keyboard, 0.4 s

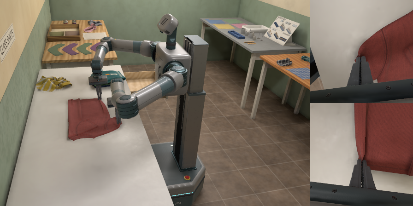R -364 1009 1863, 2 100 1, -97 2 -24, 3. L -189 1001 1543, 2 100 0, -97 1 -25, 3. Base. Camera 1805, 2 49 87, 100 -4 0

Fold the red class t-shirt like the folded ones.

R> a8 r12 s2 i1 l4 z2 L> a21 r37 s5 i1 l3 z3
